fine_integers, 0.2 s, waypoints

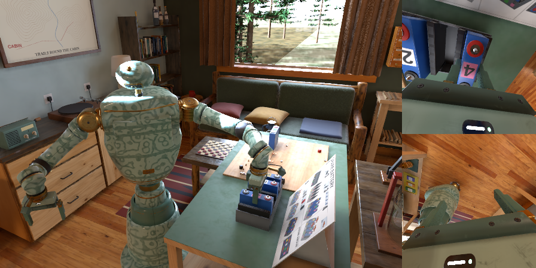R 374 -429 50, -9 0 -100, 0 -100 0, 110. L 568 401 118, 0 0 -100, 75 -66 0, 36. Base. Camera 1363 -33 802, -88 23 -41, 26 96 -2
37379,-42894,4973,31338,13,-1448,11000,56830,40079,11769,28598,12998,-23,3578,0,0,0

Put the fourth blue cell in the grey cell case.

37347,-42958,4960,31346,13,-1427,11000,56812,39984,11666,28591,12973,-24,2541,5,-3,0
